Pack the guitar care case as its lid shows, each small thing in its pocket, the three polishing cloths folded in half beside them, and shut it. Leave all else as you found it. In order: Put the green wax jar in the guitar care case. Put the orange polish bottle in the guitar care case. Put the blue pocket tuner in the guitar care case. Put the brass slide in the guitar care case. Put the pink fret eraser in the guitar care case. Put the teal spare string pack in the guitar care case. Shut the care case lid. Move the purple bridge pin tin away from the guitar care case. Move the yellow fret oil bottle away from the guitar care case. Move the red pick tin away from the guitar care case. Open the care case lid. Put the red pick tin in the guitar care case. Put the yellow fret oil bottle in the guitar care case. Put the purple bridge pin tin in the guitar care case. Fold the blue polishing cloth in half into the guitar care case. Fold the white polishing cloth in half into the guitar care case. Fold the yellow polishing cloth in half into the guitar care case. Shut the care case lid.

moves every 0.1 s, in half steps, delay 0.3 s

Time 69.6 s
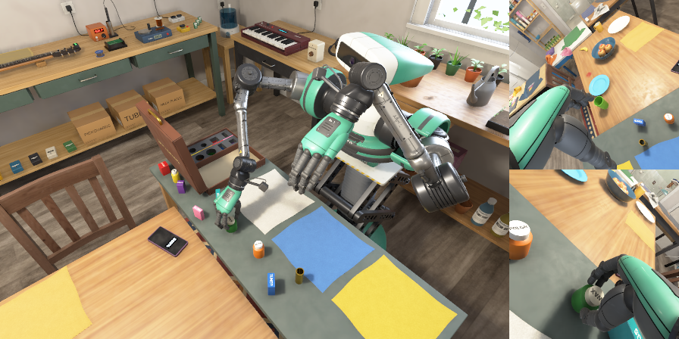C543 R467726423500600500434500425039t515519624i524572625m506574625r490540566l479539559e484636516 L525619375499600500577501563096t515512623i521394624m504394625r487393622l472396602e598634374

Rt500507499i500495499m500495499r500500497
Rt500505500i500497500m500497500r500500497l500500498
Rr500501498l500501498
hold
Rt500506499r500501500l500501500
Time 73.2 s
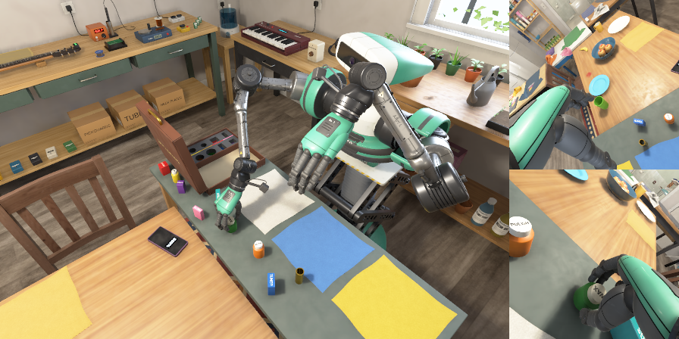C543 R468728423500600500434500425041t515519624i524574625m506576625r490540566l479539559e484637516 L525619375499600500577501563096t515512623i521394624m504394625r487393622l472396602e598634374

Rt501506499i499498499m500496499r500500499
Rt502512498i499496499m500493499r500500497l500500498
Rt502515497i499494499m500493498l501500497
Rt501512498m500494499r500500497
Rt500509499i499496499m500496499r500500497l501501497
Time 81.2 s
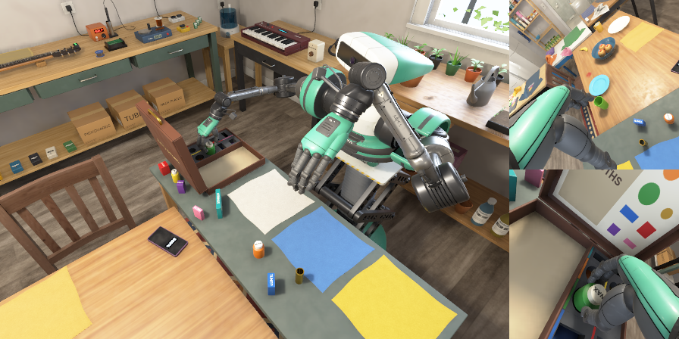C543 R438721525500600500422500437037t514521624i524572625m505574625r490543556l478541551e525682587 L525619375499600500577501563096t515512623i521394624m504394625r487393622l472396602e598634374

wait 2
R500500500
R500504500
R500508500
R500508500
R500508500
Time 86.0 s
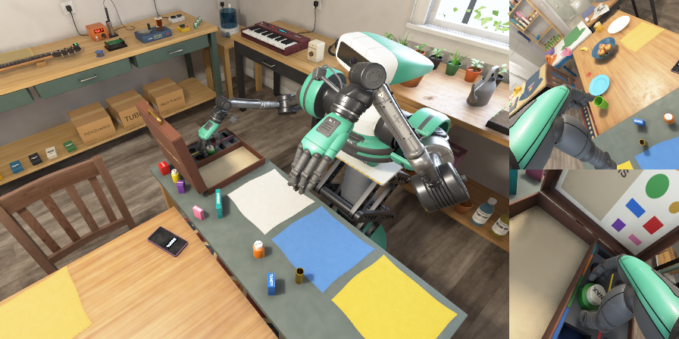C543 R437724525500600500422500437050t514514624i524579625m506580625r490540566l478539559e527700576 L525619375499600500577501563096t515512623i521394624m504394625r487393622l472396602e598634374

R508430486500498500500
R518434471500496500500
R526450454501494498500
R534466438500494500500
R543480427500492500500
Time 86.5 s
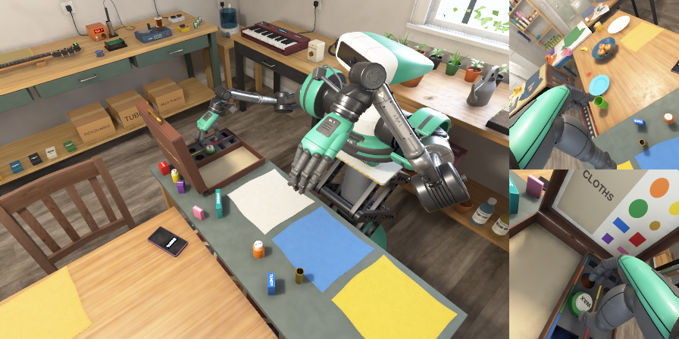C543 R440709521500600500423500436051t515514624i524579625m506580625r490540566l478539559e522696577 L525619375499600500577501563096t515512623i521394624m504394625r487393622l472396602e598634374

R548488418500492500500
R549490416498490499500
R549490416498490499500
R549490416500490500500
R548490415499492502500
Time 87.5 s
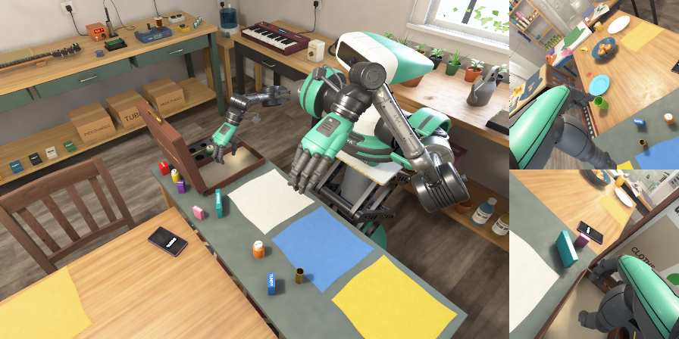C543 R465701479500600501434501425051t515513624i524579625m506580625r490540566l478539559e505684572 L525619375499600500577501563096t515512623i521394624m504394625r487393622l472396602e598634374

R535498405498488499500
R532498405500488500500
R531500407499488502500
R530502406497486500500
R528502407498486499500
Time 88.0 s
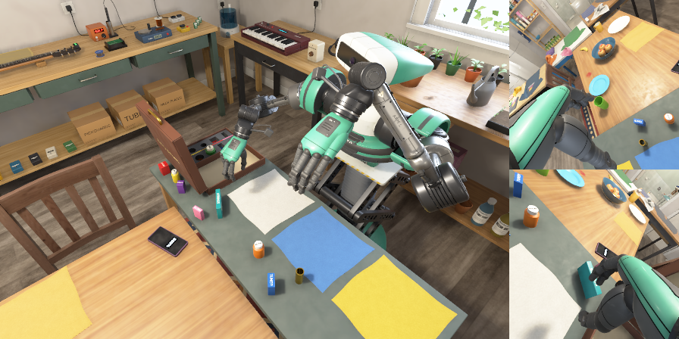C543 R475701455500600501442501418051t515513624i524579625m506580625r490540566l478539559e495690550 L525619375499600500577501563096t515512623i521394624m504394625r487393622l472396602e598634374

R528502407500488500500
R528502407499488502500
R530502406497488500500
R528504407497488500500
R527506409500488500500
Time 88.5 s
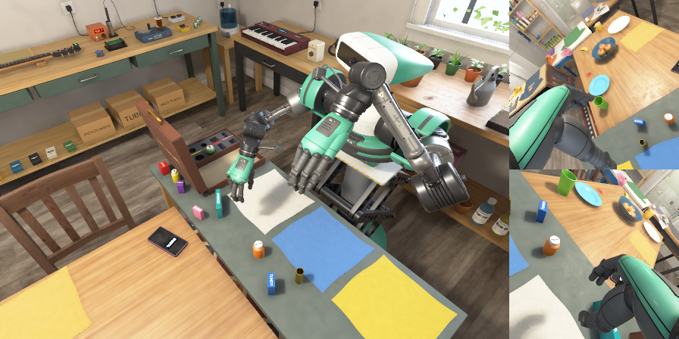C543 R483702429500600501453501412051t515513624i524579625m506580625r490540566l478539559e492694524 L525619375499600500577501563096t515512623i521394624m504394625r487393622l472396602e598634374

R525512412500488500500
R524522416497490500500
R519530431497494500500
R514534450497496500500
R508530468
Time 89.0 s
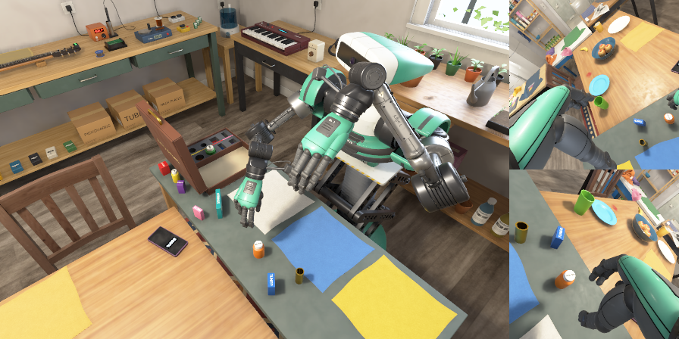C543 R490705405500600501463501407051t515513624i524579625m506580625r490540566l478539559e495692503 L525619375499600500577501563096t515512623i521394624m504394625r487393622l472396602e598634374

R505522481
R502512491
R501506498500500500500
hold
hold
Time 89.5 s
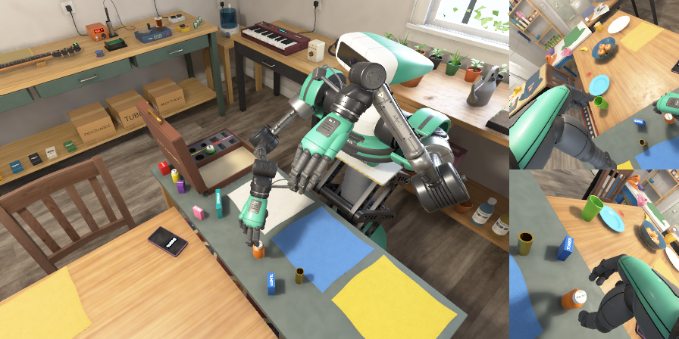C543 R493711396500600500464500407051t515513624i524579625m506580625r490540566l478539559e498693498 L525619375499600500577501563096t515512623i521394624m504394625r487393622l472396602e598634374

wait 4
R499498502
hold
hold
R500500500
R500506500
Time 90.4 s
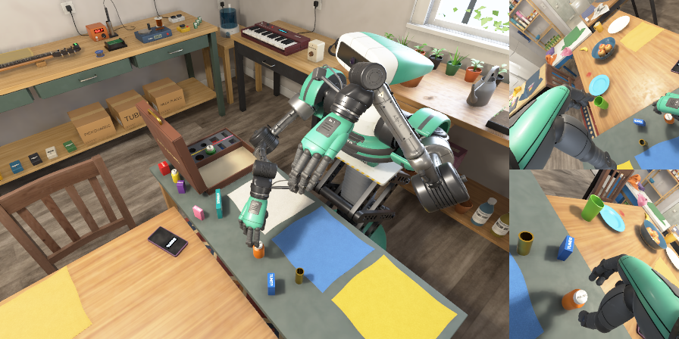C543 R492711397500600500464500407051t515513624i524579625m506580625r490540566l478539559e498693498 L525619375499600500577501563096t515512623i521394624m504394625r487393622l472396602e598634374

R501512498
R503524497
R501534496
R501540496
R500540497
R500536497
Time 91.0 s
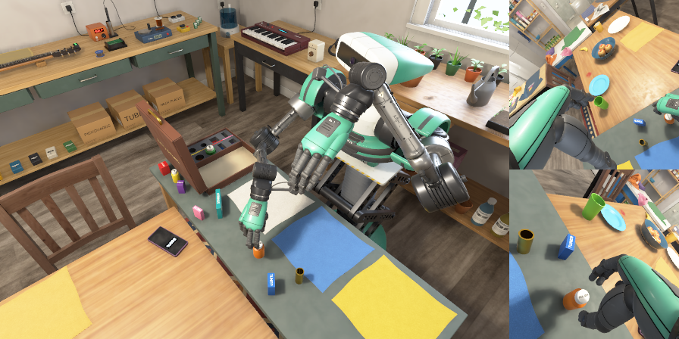C543 R493715396500600500464500407051t515513624i524579625m506580625r490540566l478539559e499695499 L525619375499600500577501563096t515512623i521394624m504394625r487393622l472396602e598634374

R500532500
R502522501
R500512500
R500506500
hold
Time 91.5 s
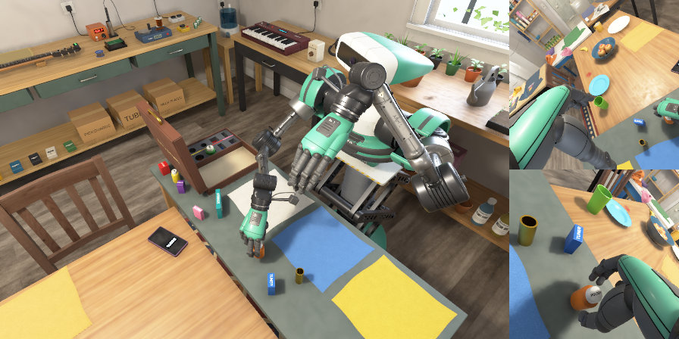C543 R493725395500600500464500407051t515513624i524579625m506580625r490540566l478539559e501698500 L525619375499600500577501563096t515512623i521394624m504394625r487393622l472396602e598634374

hold
hold
Rt500505500i500495500m500495500
hold
Rt500505500i500495500m500495500
Rt500504500i500495500m500495500
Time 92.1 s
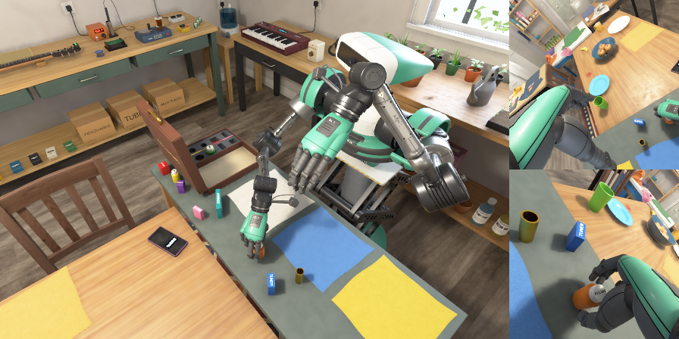C543 R493726395500600500464500407049t515514625i524578625m506579625r490540566l478539559e501699500 L525619375499600500577501563096t515512623i521394624m504394625r487393622l472396602e598634374

Rt500504500i500495500m500495500
Rt500504500i500495500m500495500
Rt500504500i500495500m500495500
Rt499501500i500494500m500501500
Rt500505499i499498499m500499499r500500499
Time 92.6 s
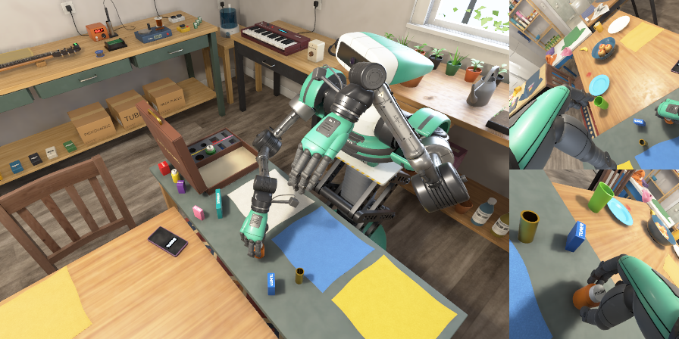C543 R493726395500600500464500407034t516521625i524570625m506571625r490540566l478539559e501699500 L525619375499600500577501563096t515512623i521394624m504394625r487393622l472396602e598634374

Rt501511498i499497499m500496499r500500497l501500498
Rm500495499
Ri499495499m500496499r500500497l501500497
Rt500510498i499494499m500495499r500500497
Rr500500497l500500498
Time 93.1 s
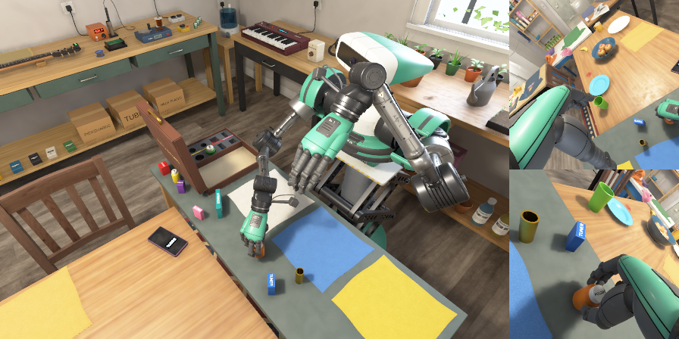C543 R493726395500600500464500407031t515523624i524569625m506570625r490540564l479539557e501699500 L525619375499600500577501563096t515512623i521394624m504394625r487393622l472396602e598634374

Rt500511498r500500497l500500498
hold
Ri499494498m500494498r500501497l500501498
Rt501512497l500501498
Rl500501498
R500494500t501513497r499501498l500501498
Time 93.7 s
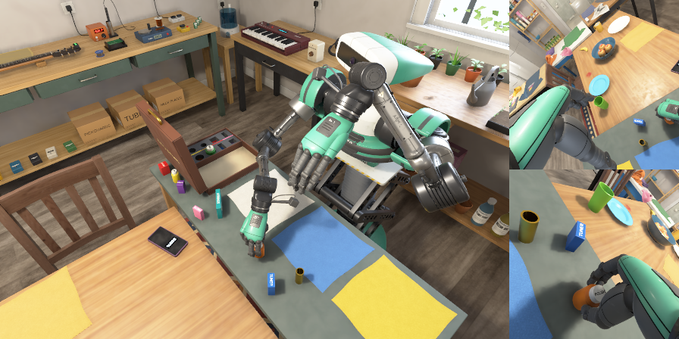C543 R493726395500600500464500407031t515523624i524568626m506570625r491540560l479540554e501699500 L525619375499600500577501563096t515512623i521394624m504394625r487393622l472396602e598634374

R500486500i500493499
R502472501498500499500l500501499
R500456503t501513497m500494498r500502499
R498438506t501514497m500493498
R497424513t502515497
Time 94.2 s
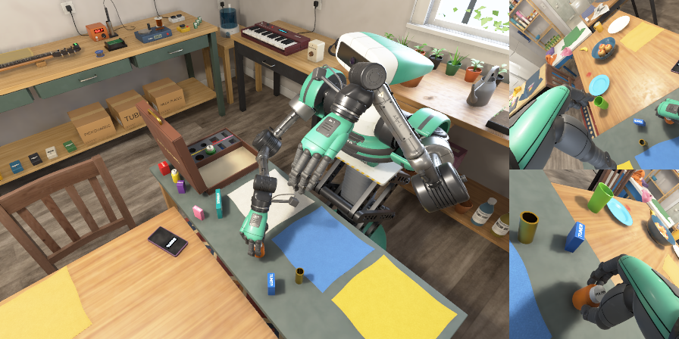C543 R493725395500600500464500407031t515523624i524568625m506569625r490541556l478541551e501698500 L525619375499600500577501563096t515512623i521394624m504394625r487393622l472396602e598634374

R493430528
R488444544i498493498e477482525
R480462563500502500500
R475476580
R473488588
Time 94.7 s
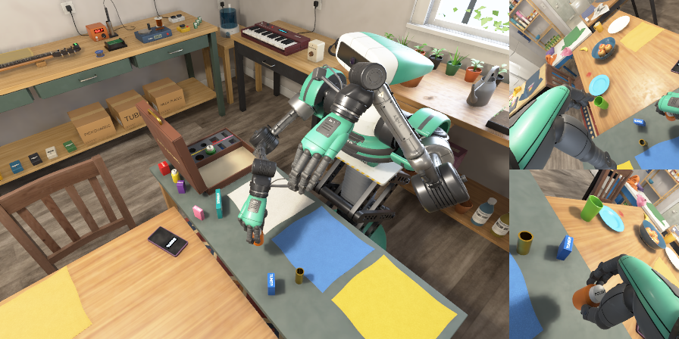C543 R492710398500600500464500407030t516523624i525568626m506569625r490543556l478542551e498694500 L525619375499600500577501563096t515512623i521394624m504394625r487393622l472396602e598634374

R472492593501502498500
R470494594
R470494594
R470494594
R472494596502502501500
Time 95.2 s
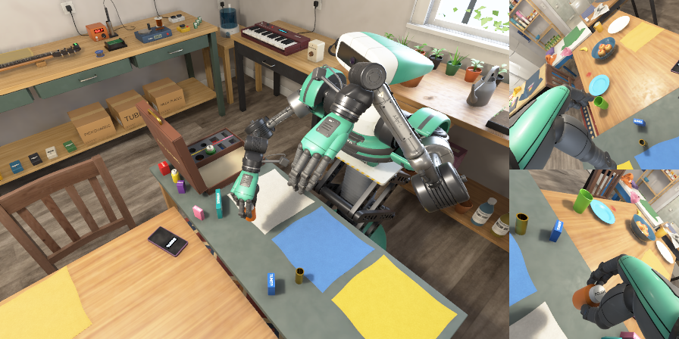C543 R484703422500600499463499407030t516523624i524568625m506569625r490543556l478542551e493694522 L525619375499600500577501563096t515512623i521394624m504394625r487393622l472396602e598634374

R470494594
R469494593501502498500
R466494591
R461494590e519462592
R454496586500502500500
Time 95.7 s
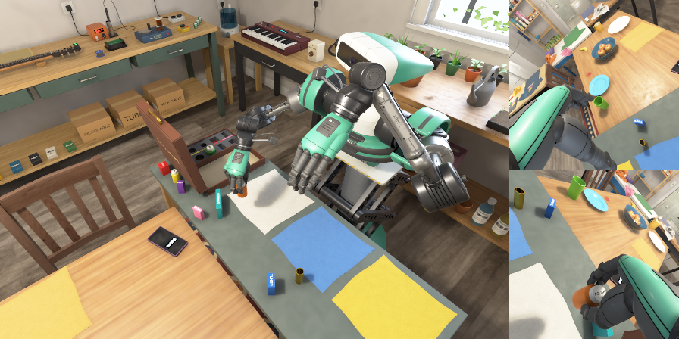C543 R476701447500600499462499408030t516523624i524568625m506569625r490543556l478542551e494691547 L525619375499600500577501563096t515512623i521394624m504394625r487393622l472396602e598634374

R448500581
R443502577503502500500
R439500576503502500500
R439500576t500514497
R439502576500502500500
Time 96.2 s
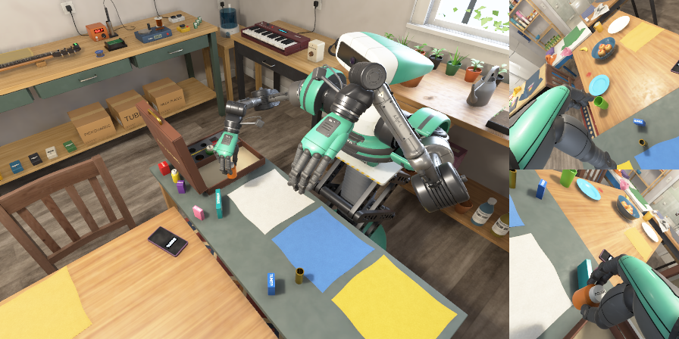C543 R466700468500600499460499408030t516523624i524568625m506569625r490543556l478542551e499683565 L525619375499600500577501563096t515512623i521394624m504394625r487393622l472396602e598634374

R439502576
R439500576500502500500
R438500574
R438502574503504500500
R441504573
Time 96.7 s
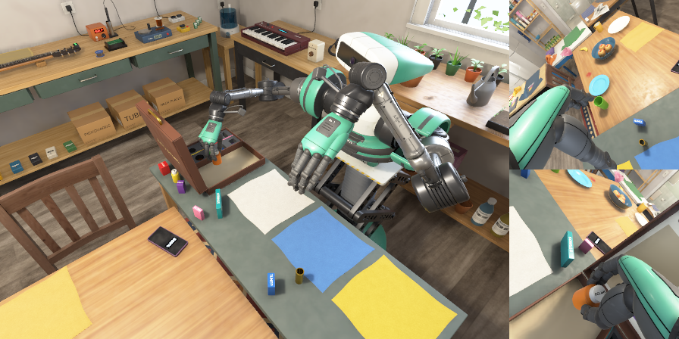C543 R447701491501600499459499409030t515523624i524568625m506569625r490543556l478542551e506680575 L525619375499600500577501563096t515512623i521394624m504394625r487393622l472396602e598634374

R444508570
R451520558
R461538546502502501500
R473550530
R486552514
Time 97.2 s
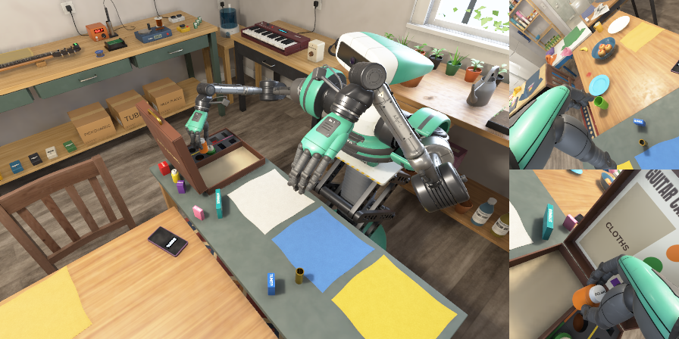C543 R432702508501600499457500410030t515523624i524568625m506569625r490543556l478542551e506680575 L525619375499600500577501563096t515512623i521394624m504394625r487393622l472396602e598634374

R493542505500500500500
R497528500
R500514500
R500506500
hold
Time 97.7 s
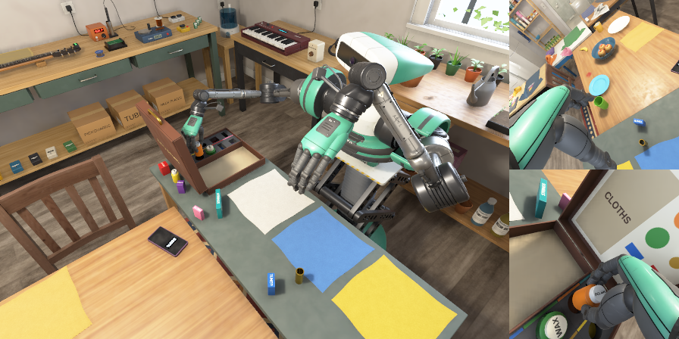C543 R426715516501600500456500410030t515523624i524568625m506569625r490543556l478542551e507683574 L525619375499600500577501563096t515512623i521394624m504394625r487393622l472396602e598634374

hold
hold
R500500500
R502502501500500503500
R502506501
R502506501500500503500
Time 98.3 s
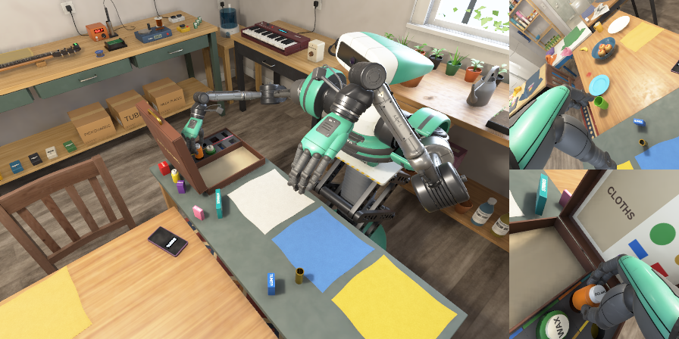C543 R425716516501600500456500410030t515523624i524568625m506569625r490543556l478542551e507684574 L525619375499600500577501563096t515512623i521394624m504394625r487393622l472396602e598634374

R499506502
R499508502502500501500
R500508500
R501508498
R500508500
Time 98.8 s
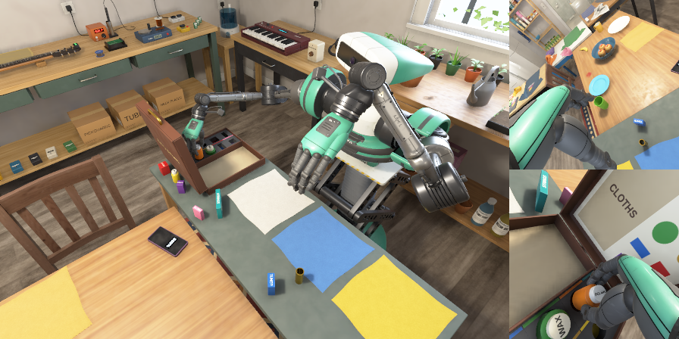C543 R425718516499600500456500410030t515523624i524568625m506569625r490543556l478542551e508685574 L525619375499600500577501563096t515512623i521394624m504394625r487393622l472396602e598634374

R502510501
R502510501
R500508500
R500508500
R500508500
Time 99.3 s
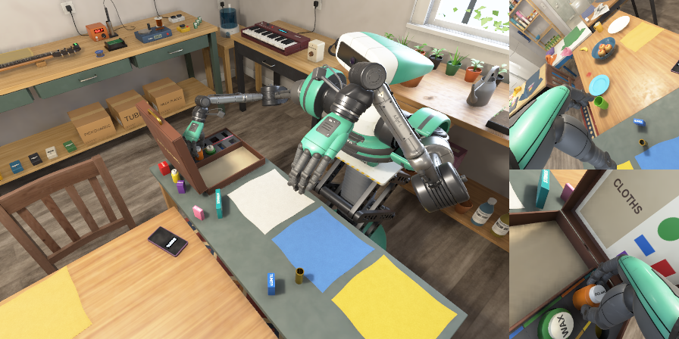C543 R425721516498600500456500410030t515523624i524568625m506569625r490543556l478542551e508686574 L525619375499600500577501563096t515512623i521394624m504394625r487393622l472396602e598634374

R500510500t501514497i500493498m499492497
R500510500
R500508500
R500508500
R500506500
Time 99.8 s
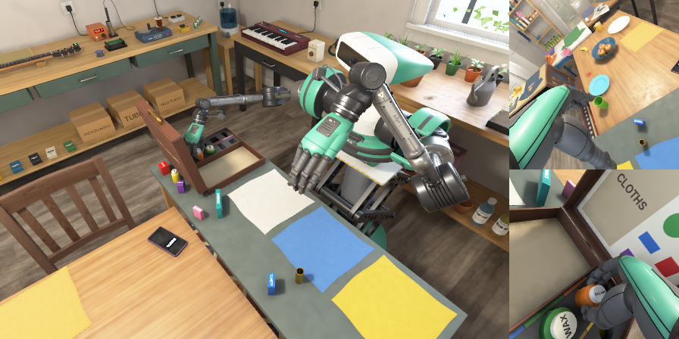C543 R425723516499600500456500410030t515523624i524568625m506569625r490543556l478542551e508687574 L525619375499600500577501563096t515512623i521394624m504394625r487393622l472396602e598634374

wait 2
Rt501507499i499497500m500496499
Rt501500500i500500501m500499500
Rt500499500i500501500m500501500
Rt500499500i500501500m500502500
Rt500498500i500502499m500502500
Rt500497500i500503500m500503500
Rt500496500i500504500m500503500
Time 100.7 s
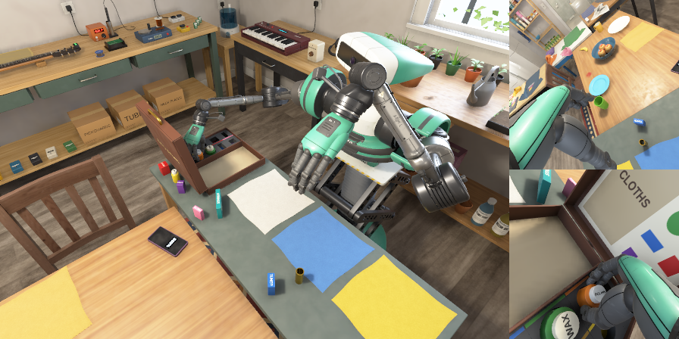C543 R425725516498600500456500410033t516521625i525569626m505570625r490543556l478542551e509687573 L525619375499600500577501563096t515512623i521394624m504394625r487393622l472396602e598634374

Rt500498500i500504500r500498502l500499502
Rm500502500r500499504l500499503
Ri499502500m501501500r500497504l501498506
Rr500499506l500499504
Rr500499503l500500503
